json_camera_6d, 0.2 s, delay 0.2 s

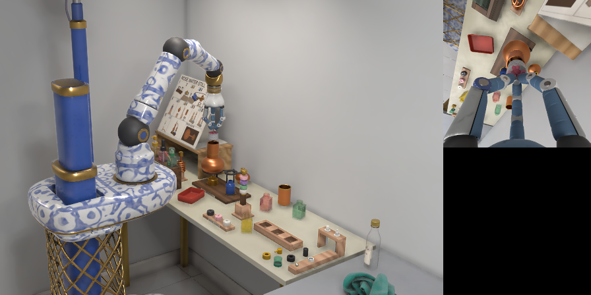R -34 -92 2504, -1 95 32, 81 -18 56, 6, tips 0 -12 146, 9 5 146, -9 5 146. Base. Camera 996, 1 -95 -32
{"arm": {"position": [-0.034, -0.092, 2.504], "rotation": [-0.585, -0.268, 0.766, 0.811, -0.176, 0.558], "gripper": 0.006, "thumb": [0.000, -0.012, 0.146], "index": [0.009, 0.005, 0.146], "middle": [-0.009, 0.005, 0.146]}, "base": [0.000, 0.000, 0.000]}

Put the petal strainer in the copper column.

{"arm": {"position": [-0.035, -0.087, 2.505], "rotation": [-0.584, -0.274, 0.764, 0.811, -0.165, 0.561], "gripper": 0.013, "thumb": [0.000, 0.008, 0.133], "index": [-0.014, -0.010, 0.128], "middle": [0.014, -0.008, 0.128]}, "base": [0.000, 0.000, 0.000]}
